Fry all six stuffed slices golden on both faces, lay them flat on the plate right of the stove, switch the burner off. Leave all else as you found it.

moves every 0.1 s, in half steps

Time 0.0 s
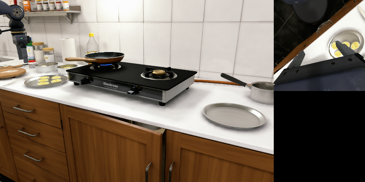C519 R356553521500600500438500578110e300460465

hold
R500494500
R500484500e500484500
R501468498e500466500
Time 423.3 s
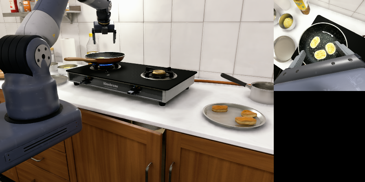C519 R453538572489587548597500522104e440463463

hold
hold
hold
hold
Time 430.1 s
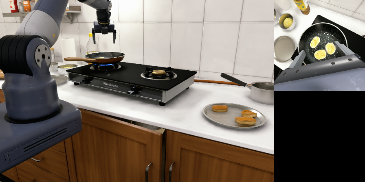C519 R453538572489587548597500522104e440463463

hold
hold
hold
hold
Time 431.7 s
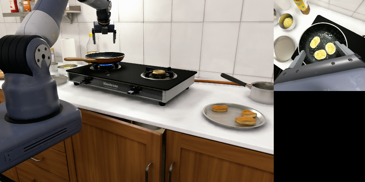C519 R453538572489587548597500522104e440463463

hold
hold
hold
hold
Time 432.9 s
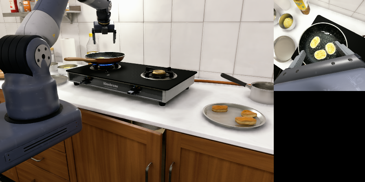C519 R453538572489587548597500522104e440463463

hold
hold
hold
hold
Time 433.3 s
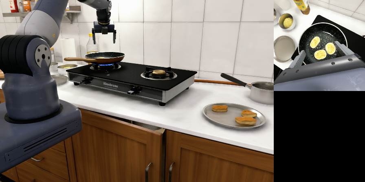C519 R453538572489587548597500522104e440463463

hold
hold
hold
hold
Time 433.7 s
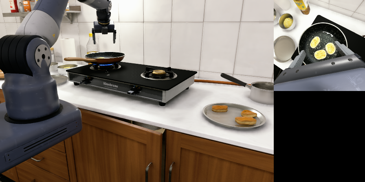C519 R453538572489587548597500522104e440463463

hold
hold
hold
hold
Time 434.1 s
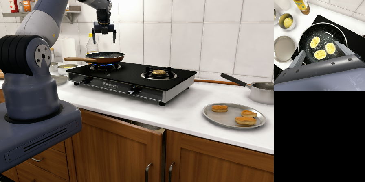C519 R453538572489587548597500522104e440463463

hold
hold
hold
hold
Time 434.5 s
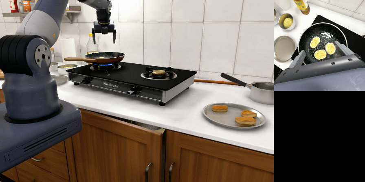C519 R453538572489587548597500522104e440463463

hold
hold
hold
hold
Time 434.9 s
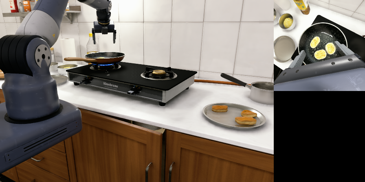C519 R453538572489587548597500522104e440463463

hold
hold
hold
hold
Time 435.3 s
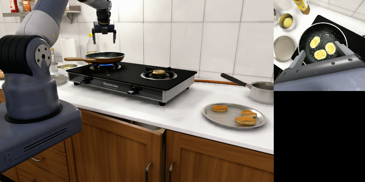C519 R453538572489587548597500522104e440463463

hold
hold
hold
hold
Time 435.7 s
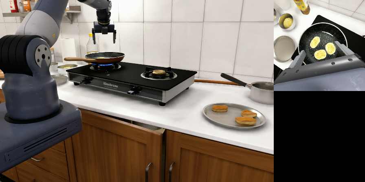C519 R453538572489587548597500522104e440463463

hold
hold
hold
hold
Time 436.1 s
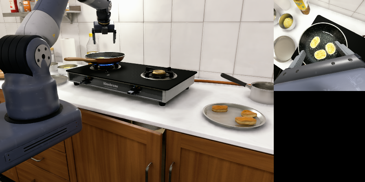C519 R453538572489587548597500522104e440463463

hold
hold
hold
hold
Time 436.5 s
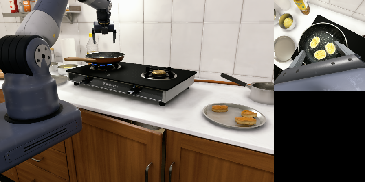C519 R453538572489587548597500522104e440463463

hold
hold
hold
hold
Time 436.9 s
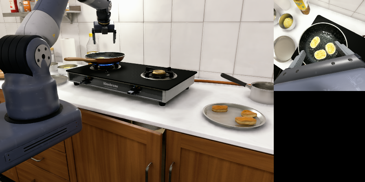C519 R453538572489587548597500522104e440463463

hold
hold
hold
hold
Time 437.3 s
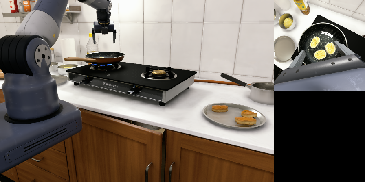C519 R453538572489587548597500522104e440463463

hold
hold
hold
hold
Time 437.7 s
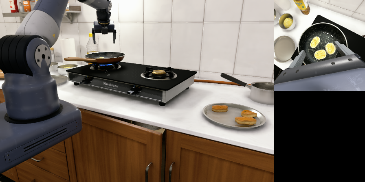C519 R453538572489587548597500522104e440463463

hold
hold
hold
hold
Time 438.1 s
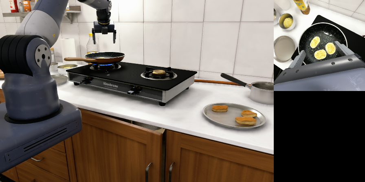C519 R453538572489587548597500522104e440463463

hold
hold
hold
hold
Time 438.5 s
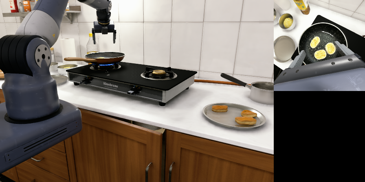C519 R453538572489587548597500522104e440463463

hold
hold
hold
hold
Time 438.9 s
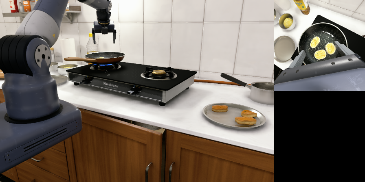C519 R453538572489587548597500522104e440463463

hold
hold
hold
hold
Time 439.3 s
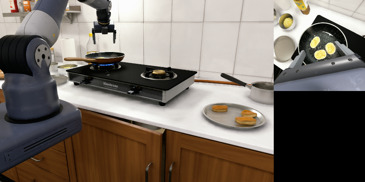C519 R453538572489587548597500522104e440463463

hold
hold
hold
hold
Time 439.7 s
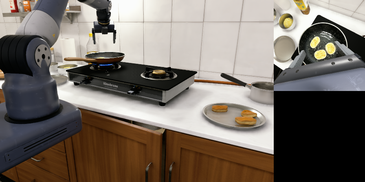C519 R453538572489587548597500522104e440463463

hold
hold
hold
hold
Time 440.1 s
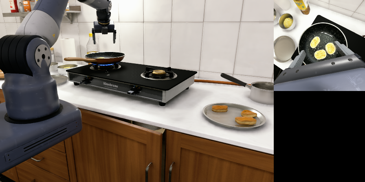C519 R453538572489587548597500522104e440463463

hold
hold
hold
hold
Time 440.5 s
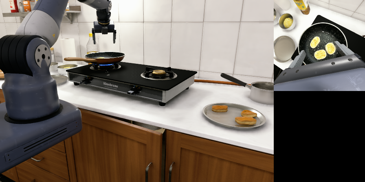C519 R453538572489587548597500522104e440463463

hold
hold
hold
hold
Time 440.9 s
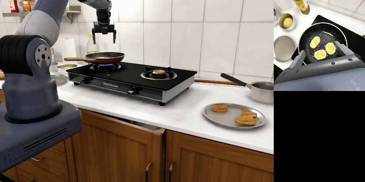C519 R453538572489587548597500522104e440463463

hold
hold
hold
hold
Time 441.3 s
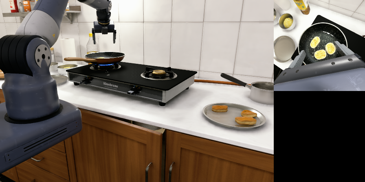C519 R453538572489587548597500522104e440463463

hold
hold
hold
hold
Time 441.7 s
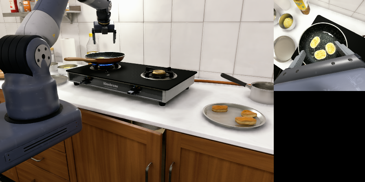C519 R453538572489587548597500522104e440463463

hold
hold
hold
hold
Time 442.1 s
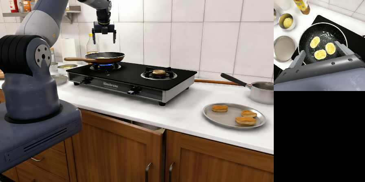C519 R453538572489587548597500522104e440463463

hold
hold
hold
hold
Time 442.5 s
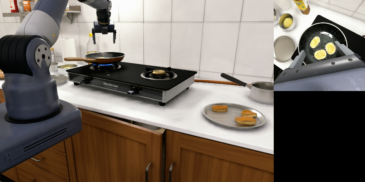C519 R453538572489587548597500522104e440463463

hold
hold
hold
hold
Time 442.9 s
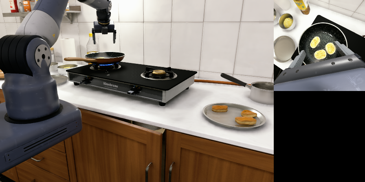C519 R453538572489587548597500522104e440463463

hold
hold
hold
hold
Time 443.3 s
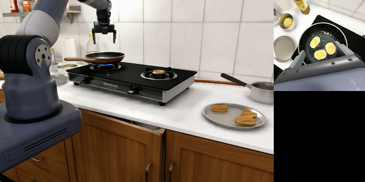C519 R453538572489587548597500522104e440463463

hold
hold
hold
hold
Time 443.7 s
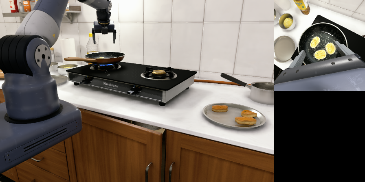C519 R453538572489587548597500522104e440463463

hold
hold
hold
hold
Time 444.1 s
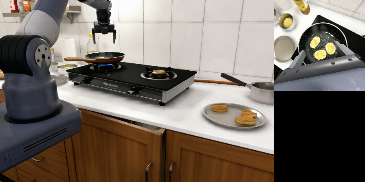C519 R453538572489587548597500522104e440463463

hold
hold
hold
hold
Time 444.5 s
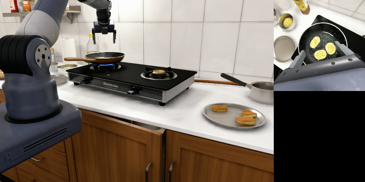C519 R453538572489587548597500522104e440463463

hold
hold
hold
hold
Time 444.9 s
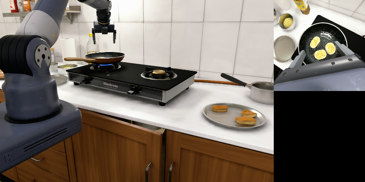C519 R453538572489587548597500522104e440463463

hold
hold
hold
hold
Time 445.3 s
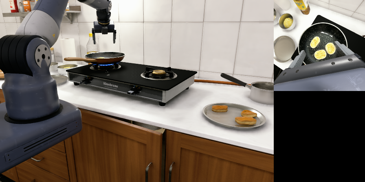C519 R453538572489587548597500522104e440463463

hold
hold
hold
hold
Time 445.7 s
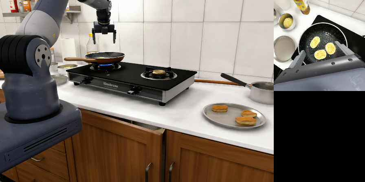C519 R453538572489587548597500522104e440463463

hold
hold
hold
hold
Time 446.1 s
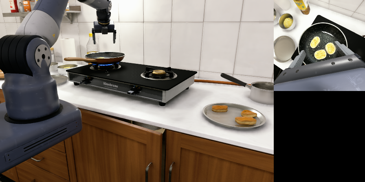C519 R453538572489587548597500522104e440463463

hold
hold
hold
hold
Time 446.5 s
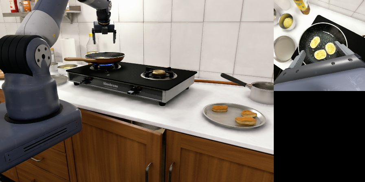C519 R453538572489587548597500522104e440463463

hold
R500498496503492495460
R500500496505480487460
R498500495507468474465
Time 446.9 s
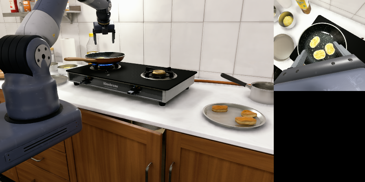C519 R453538572490586549595495529088e440463462

R499502493506454463500
R500506491506442451500
R502506492507432445500
R499506493504428441500
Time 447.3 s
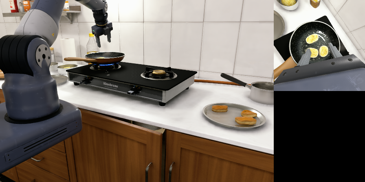C519 R453539571498586551568463564062e438461461

R500506491501428439500
R500508491496428439500
R500506491492430439500
R499506493490430438500
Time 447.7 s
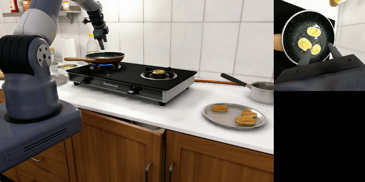C519 R453541570510585551503448586062e434460460

R500506491487430439500
R502506492482430440500
R502506492477430440500
R499506493475430441500
